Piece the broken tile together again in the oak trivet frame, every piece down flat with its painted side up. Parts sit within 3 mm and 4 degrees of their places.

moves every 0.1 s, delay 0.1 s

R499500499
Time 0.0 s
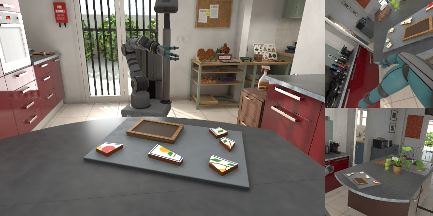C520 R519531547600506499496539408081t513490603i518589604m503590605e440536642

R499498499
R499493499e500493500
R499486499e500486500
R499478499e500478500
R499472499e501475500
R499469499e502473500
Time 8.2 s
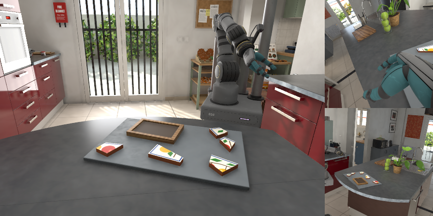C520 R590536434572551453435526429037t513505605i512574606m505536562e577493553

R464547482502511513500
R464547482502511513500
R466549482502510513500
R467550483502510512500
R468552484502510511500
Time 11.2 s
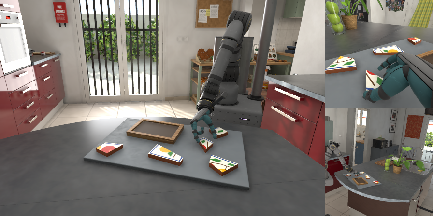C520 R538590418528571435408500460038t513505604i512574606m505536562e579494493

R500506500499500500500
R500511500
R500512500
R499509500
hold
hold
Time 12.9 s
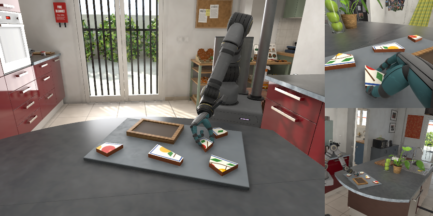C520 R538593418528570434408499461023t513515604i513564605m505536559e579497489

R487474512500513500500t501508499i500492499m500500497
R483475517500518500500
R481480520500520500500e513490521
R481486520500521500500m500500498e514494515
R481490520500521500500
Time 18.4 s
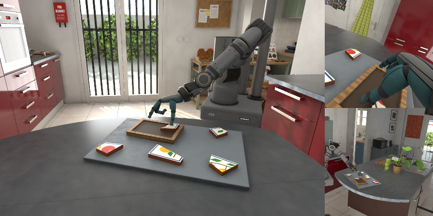C520 R498580436469586459405475519051t513496605i512583605m505536562e596504482

R479496485516486505500e492513484
R479497485516486505500e503529475
R480497485516486506500e503530475
R481497484517486506500e497524480
R481497484516486506500e487513488
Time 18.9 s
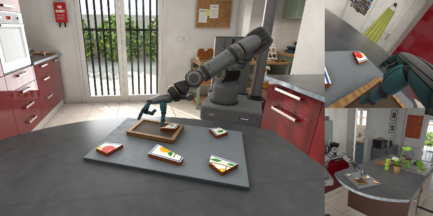C520 R489579430469592474406466491051t513496605i512583605m505536562e594512474

R480498485517486505500
R480500485516486505500
R480500485516485505500
R480501485516485505500
R480500485516486506500
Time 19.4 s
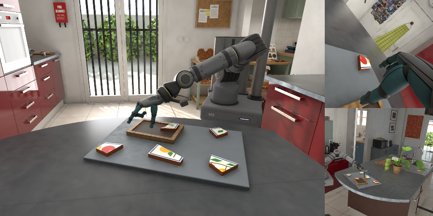C520 R480579424466593491414465462051t513496605i512583605m505536562e587518469

R481502485516486506500
R480502485516486506500
R480503486517485505500
R480503486517485505500
R481505485516486505500
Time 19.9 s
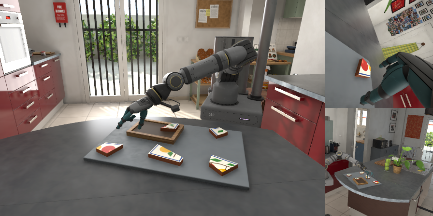C520 R471580418458591507428471436051t513496605i512583605m505536562e578523466

R481505485516486505500
R481506485516486506500
R480507486516485506500
R481509486516485505500
R481513486516486505500
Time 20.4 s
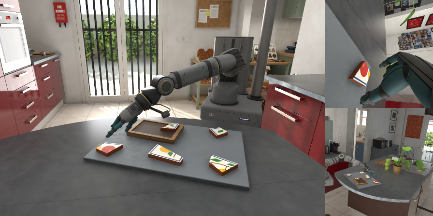C520 R462582412448583519446485417051t513496605i512583605m505536562e567531464

R482516487515486505500
R485518490512489504500
R490518494508492503500
R495512497
hold
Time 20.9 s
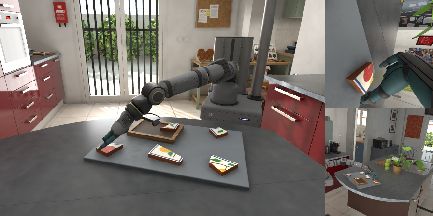C520 R456589407439576524462499408051t513496605i512583605m505536562e556541466

R500501499500500500500
R500500500
hold
hold
R500504501
R500508501
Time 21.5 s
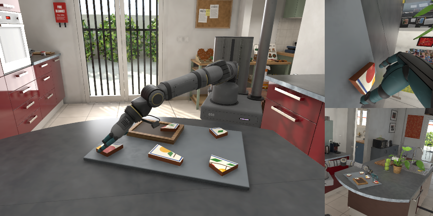C520 R456590407439575525462500407051t513496605i512583605m505536562e555542466

R500510501
R500508501
hold
hold
hold
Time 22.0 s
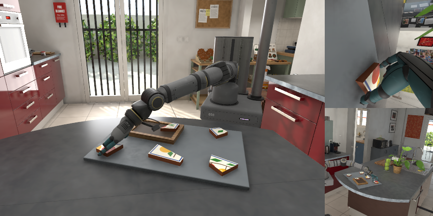C520 R456593408439576525462500407051t513496605i512583605m505536562e555543466

hold
Rt500505500i500494500
Rt500511500i500488500
Rt500511500i500488500
Rt500501500i500499500
Rt500503500i501496500m500500499
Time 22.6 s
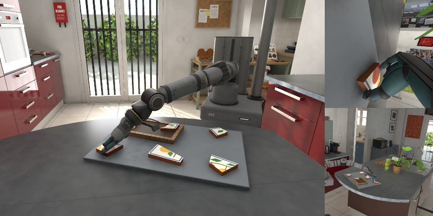C520 R456593408439576525462500407037t513505605i512572605m505536562e555543466

Rt500507500i501493500m500500497
R501496501i500492500
R503488503t500508500i500492500m500500497
R510479509500501500500m500500497
R519473518500502500500i501492500
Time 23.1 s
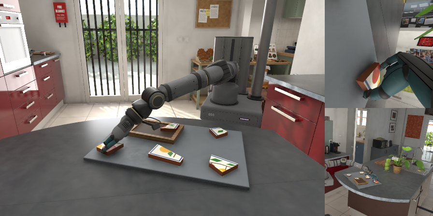C520 R456591408439576525462500407036t513506605i512571605m505536558e556542465

R529473527500504500500m500500497
R536478534500505500500
R541484539500505500500e548457508
R542489541501506500500m500501498e547462512
R543493542501506500500e545466515
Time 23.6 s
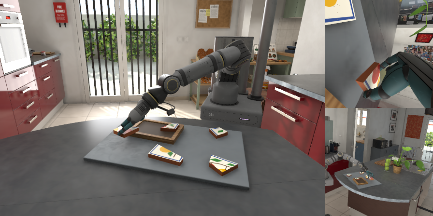C520 R470582421440575527457499410035t513506605i513571606m505536555e572524466

R543496542501506500500e542470518
R542499543500506500500e540474520
R542502542500506500500
R539505539500506499500
R534508534501505499500
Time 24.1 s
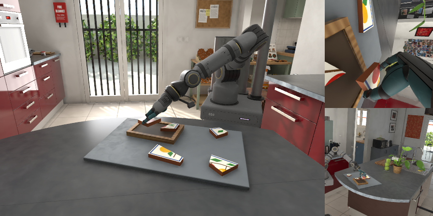C520 R489581439442575532450499413036t513506605i513571606m505537553e589509475

R525511526501504500500
R516512518
R509510510
hold
hold
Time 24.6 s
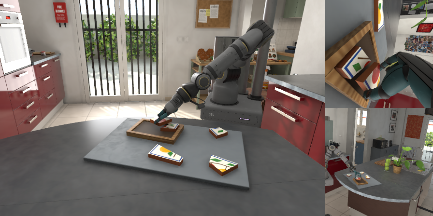C520 R498585448444575535446499416036t513506605i513571606m505537553e597505481

Rt501508500m500501499
hold
hold
R497502500499501499500
R495504500499501498500
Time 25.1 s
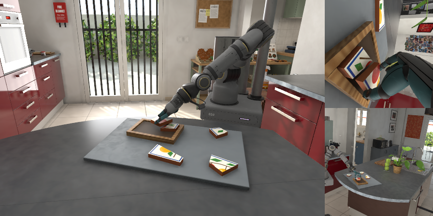C520 R499586448444575535446499416036t513506605i513571606m505538553e597505481

R495506500
R497507500
R499507500
R500507500
R502504500
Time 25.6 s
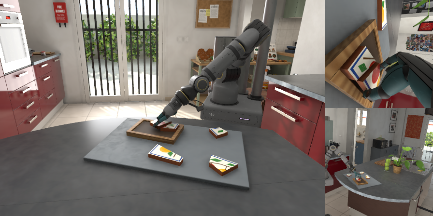C520 R498589448446576535446500416036t513506605i513571606m505538553e593505480

R504503500
R504502500
hold
R501502500
hold
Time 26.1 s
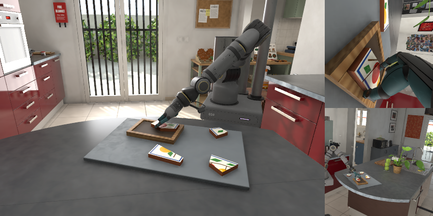C520 R499590448445576535446500416036t513506605i513571606m505538553e593505480

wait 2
Rt502506500i500494500
R499500500t501502500i500498500
R499499500t500499500i500501500
R499497500t500498500i500501500
R499489498498500499500t500498500i500502500
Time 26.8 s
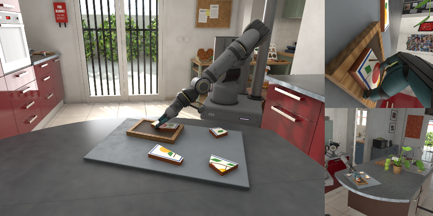C520 R499590448446576535446500416038t512505605i513572606m505538553e594505480

R499481494497500496500t500498500i500502500
R499477487493501491500t500497500i500505500m500499501
R499478480489501487500m500499505
R499482476487501484500t500498500m500498506
R499486475486501483500m500499506e483493504
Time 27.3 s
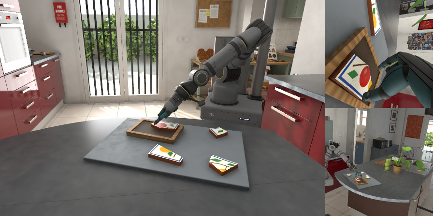C520 R499583444453583530445498417043t512502605i513577606m505537554e595504482

R499490475486501482500m500500505e480495502
R499492475486501482500
R499494475486501482500m500500502
R499495475486501482500
R499497475485502482500
